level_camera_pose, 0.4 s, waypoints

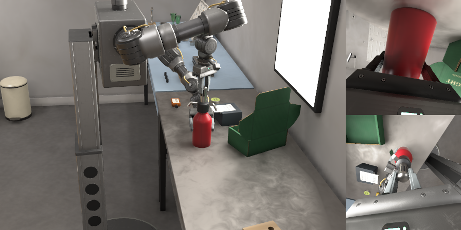R 146 746 1813, 0 100 0, -71 0 -70, 28. L 146 938 1805, 1 26 -97, 100 0 1, 85. Base. Camera 1026, 0 43 90, 100 -1 0
R537686703500600500429500430028 L537735701501526403600500501085 B500500500

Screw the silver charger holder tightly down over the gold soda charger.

R536686703500600500403500523013 L537735701503526403600500503071
